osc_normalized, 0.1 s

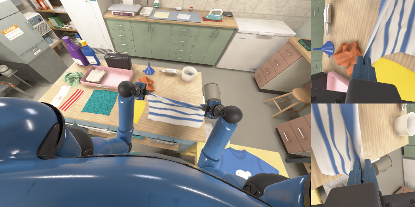R 480 -207 233, 59 20 -78, 80 0 60, 7. L 490 157 268, 59 -20 -78, -80 0 -60, 2. Base. Camera 97 15 798, 52 11 -85, 21 -98 0

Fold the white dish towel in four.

[0.016, 0.000, -0.010, -0.001, 0.007, 0.000, 0.87, 0.016, 0.000, -0.013, -0.002, 0.006, 0.000, 1.00, 0.000, 0.000, 0.000]
